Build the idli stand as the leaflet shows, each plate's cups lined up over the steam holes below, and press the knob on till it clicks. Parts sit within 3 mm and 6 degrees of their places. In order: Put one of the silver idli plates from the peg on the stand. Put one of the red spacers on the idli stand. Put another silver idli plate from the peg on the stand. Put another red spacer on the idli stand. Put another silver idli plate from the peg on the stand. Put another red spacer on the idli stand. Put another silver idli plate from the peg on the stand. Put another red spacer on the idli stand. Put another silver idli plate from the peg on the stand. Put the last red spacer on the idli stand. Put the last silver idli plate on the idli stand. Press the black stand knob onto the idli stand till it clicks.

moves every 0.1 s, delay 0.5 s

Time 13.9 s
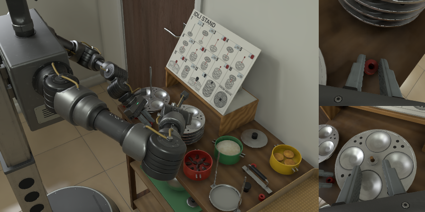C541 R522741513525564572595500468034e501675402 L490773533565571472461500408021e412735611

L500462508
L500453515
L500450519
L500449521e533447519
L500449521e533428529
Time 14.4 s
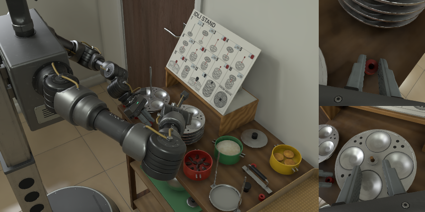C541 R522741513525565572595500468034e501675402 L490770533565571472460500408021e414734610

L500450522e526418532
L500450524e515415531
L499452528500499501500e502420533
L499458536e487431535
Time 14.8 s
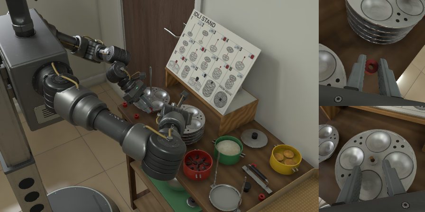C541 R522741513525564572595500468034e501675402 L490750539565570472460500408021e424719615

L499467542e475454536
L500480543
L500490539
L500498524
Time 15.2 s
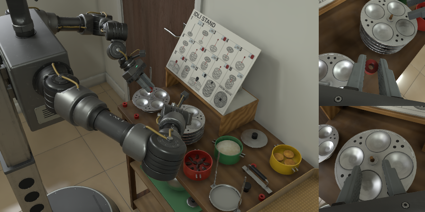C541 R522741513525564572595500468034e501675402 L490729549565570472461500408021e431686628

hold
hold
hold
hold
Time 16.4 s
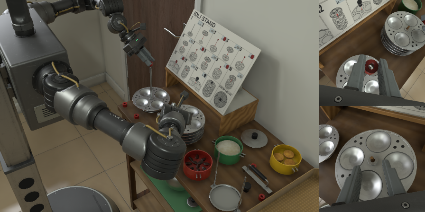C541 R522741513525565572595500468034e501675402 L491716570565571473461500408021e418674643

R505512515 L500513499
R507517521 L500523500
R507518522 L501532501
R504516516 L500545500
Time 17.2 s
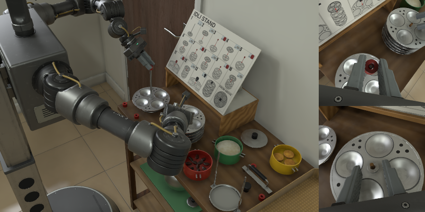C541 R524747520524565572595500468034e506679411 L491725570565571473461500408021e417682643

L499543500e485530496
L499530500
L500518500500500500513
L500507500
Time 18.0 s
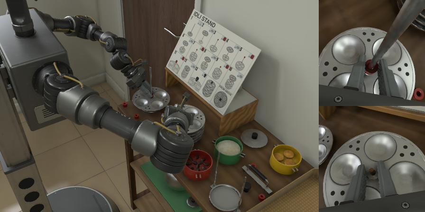C541 R525750522525564572595499468019e507681412 L491762570565571473461500408021e406711640

R500483500 L485489506
R499486500 L488491505e498482512
R499494500 Le507473511
Le513469507
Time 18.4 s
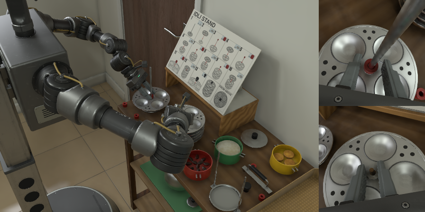C541 R525750522525564572595499468019e507681412 L490763570565571473461500408034e406711640

Le513470505
Le514468504
R499499500 Le515468501
Le515468500
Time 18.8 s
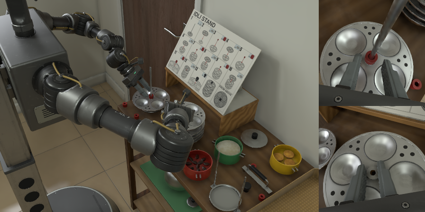C541 R524745522525564572595499468019e507679412 L486759572565571473462500408034e405704644

L499500500e516468497
R500494500 L494498499500500500496e512473497
R500475500e500484498 L478493498500498498500e498485505
R497459503500499500500e501476499 L463492493499496497500e487503509
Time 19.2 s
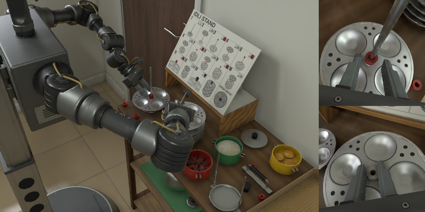C541 R525745522525564572595500468019e507679412 L486759572565571473461500408034e412691645

R489454513500496500500e505475507 L458499480498493495500e486530504
R484462521500493500500 L464507471498492494500e487554495
R486476520500494500500 L476510475499493495500e485557491
R490487515500495500500 L486509482499495496500
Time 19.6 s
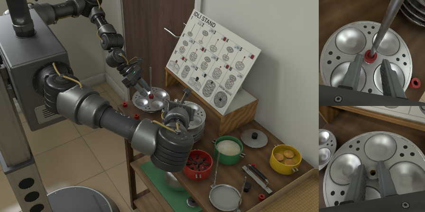C541 R525741522525564573595500468019e507676411 L483758571566570473462500407030e415681645

R491490513500496500500 L490506484499496497500
R490490514500496500500 L490505484499496497500
R489489514500495500500 L490505485499496496500
R489490514500495500500 L492508489499496496500
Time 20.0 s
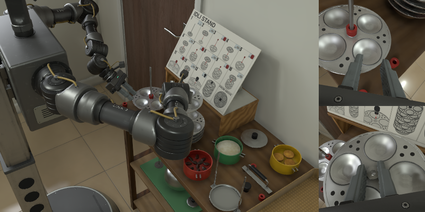C541 R520725529520564574597499475019e510668415 L467760562573565479472500404030e409698644

R488490515500495500500 L496510492500496497500
R488490516500495500500 L501510491500496497500
R489490516500495500500 L502509487499497497500e511518471
R487489519500495500500 L500508490500497497500e544494482
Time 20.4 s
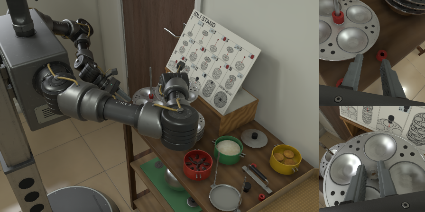C541 R516721534514564575598500481019e512665421 L463762555577561482478500403030e396725636

R481488528500492500500 L501505498e539488491
R474489537500489500500 Le515494496
R469493542500488500500
R468496543500488500500e506494548
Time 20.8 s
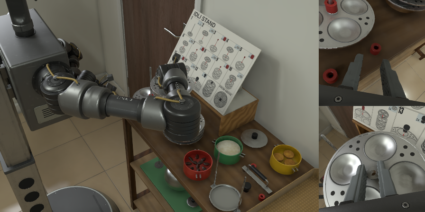C541 R511717540510564576599500488019e514663426 L461766551579559485482499402030e387740624

R470501540500489500500
R474504534501491500500
R482503524501493500500
R489502515500496500500
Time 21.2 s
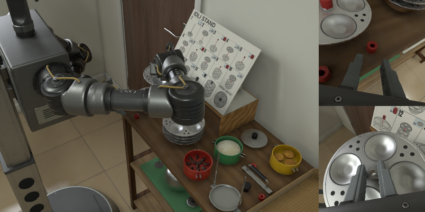C541 R501713556498565576600500503019e518659443 L461768549581558487484500401030e399738620

R495500506500498500500
R498500501
hold
hold
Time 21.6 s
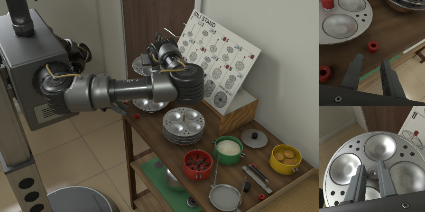C541 R490714571487564575599500517019e520660460 L461768550581558487484500401030e399738620

hold
R500501500 L501501500
R500505500 L508503498e504496503
R500512500 L516506496e507491506
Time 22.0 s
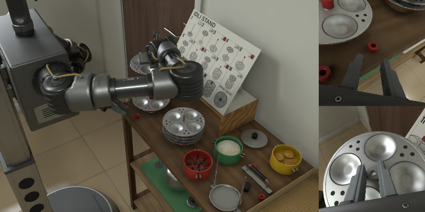C541 R488714572486565575598500519019e519660462 L461768549581558487484500401030e399738620

R501521500 L524509496
R501530500 L527511496
R500539500 L521509497
R500548500e499533502 L513505498499500500470
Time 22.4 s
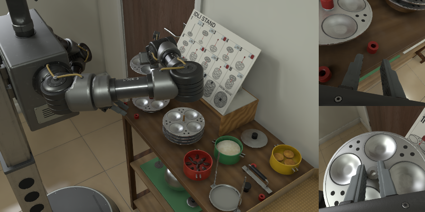C541 R489715572486565575598500519019e520661462 L463768549581557487484500401030e400737620

R500552500e498535501
R500552500e496537501 L501500500500500500500
R500546499e495533501
R500537499
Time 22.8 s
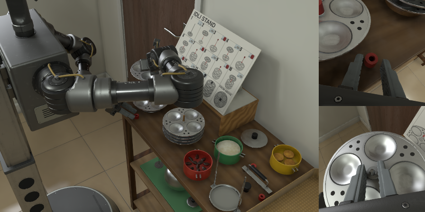C541 R489727572486565575598500519019e520670463 L473773547581557487484500401030e406731623

R500525499
R500514500500500500515
R500506500
hold
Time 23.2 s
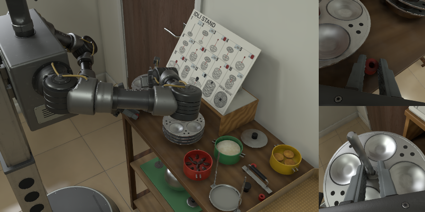C541 R489747572486565575598500519019e519681463 L474773547581557487485500401020e407730623

hold
R500499498 L499499500
R502493491 L492493501
R504487481500501500500 L485486503
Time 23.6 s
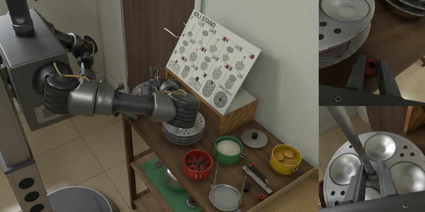C541 R489756572486564575598500519034e517690464 L474773547581557487485500401020e407730623

R509480468500502500500 L483474506500501500500
R514478459500503500500 L487465508500502500500
R515483464500504500500 L495467507500503500500e505484513
R515490473500505500500 L503473505500503499500e516469518
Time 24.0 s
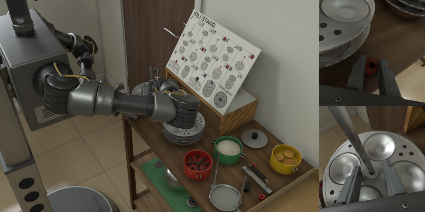C541 R489756571486565575598500519034e517689462 L473772548581557487484500401020e406730623

R515494478500505501500 L506477505e525451523
R515494479500505500500 L505478504500503500500e536428522
R513494479500505500500 L504479502e547405512
R513494478500505500500 L502480503500502501500e551393497
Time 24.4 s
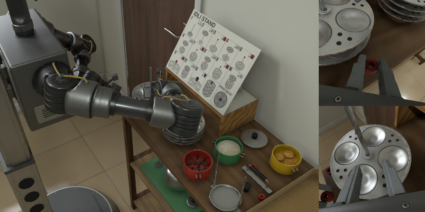C541 R494747556489564576599499514034e518683446 L467759550580557485482500402020e406728627

R514494478500505500500 L501481505500502501500e544398484
R513494479500505500500 L501482506501502501500e532412478
R515493476500506500500 L503477508501502501500e520418476
R522489466500509500500 L506467510500503501500e508415479
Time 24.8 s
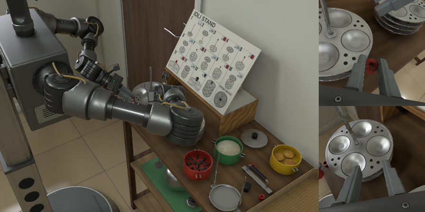C541 R500745547495564576600500507034e516681434 L471749552581556482478500402020e420700635

R528489456500511500500 L510458511500504501500e492423491
R530493452500513500500 L513455512501505501500e477444508
R527502457500513500500 L517458515500505501500e467469524
R521515469500513500500 L523467523500505500500e463487533
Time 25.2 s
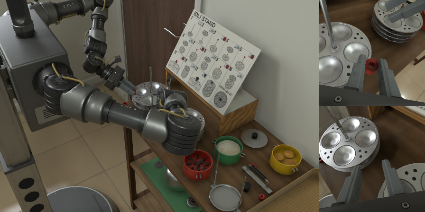C541 R506742537501564577600500499034e513678424 L473740554580556479475500403020e433663628

R513521482499510500500 L528478528500505500500
R506513493 L529490527499505500500
R502504498500502500500 L523498520499504500500
L512500509
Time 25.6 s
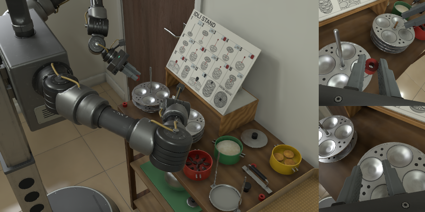C541 R518739517515564575598500480034e504675406 L478721559578558474468500405020e425638631

hold
L499500499
hold
R501502504 L500502501
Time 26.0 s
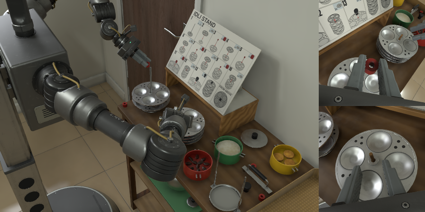C541 R522745513522565573596500472034e501677403 L488716569576558469463499407020e416638639

R503507511 L501507500
R504512517 L501514500
R506516522 L500520500
R505516521 L500527500e503534507
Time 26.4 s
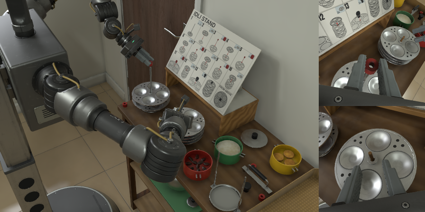C541 R522745512522564573596500471034e501677402 L490716570575557468462500408020e414640641

R503513512 L500538500e502549509
R501509503500500500466 L499546500e503554506
L499549500500500499500e501552504
Re501498501 L499547499
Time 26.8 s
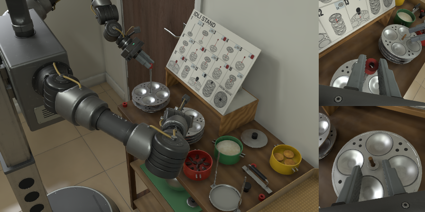C541 R524750519522565573596500471034e505681409 L490721570575557468462500408020e416646642

L499541500e496546500
L500529500e492539501
L499519500e493527501
R499500500 L499510500500500500513
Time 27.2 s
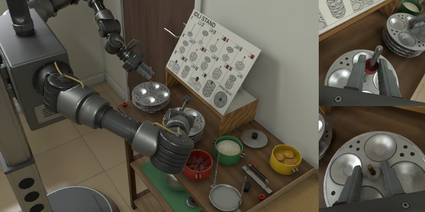C541 R525754522522564573596500471020e507683413 L490740570576557468462500408020e417667645

L500504500
hold
hold
R500496500 L497498501
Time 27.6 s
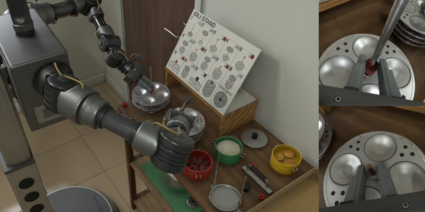C541 R525754522522564573596500471019e507682413 L490753570576557468462500408020e414683645

R499486500 L490493504
R499473500 L480487508500500500508
R500458500 L469481513500501501500
R498450503 L460485516501504502500
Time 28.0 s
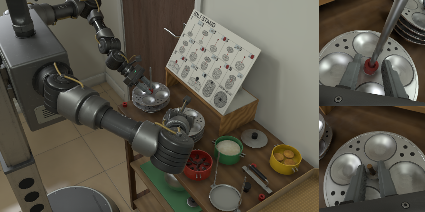C541 R524754522522564573596500471019e507682413 L490755570576557468462500408033e414684645

R492450511500501500500e505473505 L455499514503509504500e462493521
R486456520500503500500 L454514507504513506500e466502516
R480464530500505500500 L456525497504514507500e477509509
R476471536500507500500 L461530490504512507500e485519503
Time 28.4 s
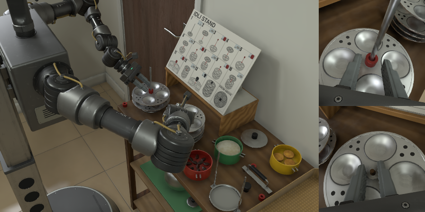C541 R525743522522564573596500471019e507677411 L483750573575558468461500408036e408680650

R474474538500507500500 L468530486503511507500e492522499
R473476539500507500500 L477523488502508505500e498515498
R471480541500508500500 L488512493501504502500
R470485542500508500500
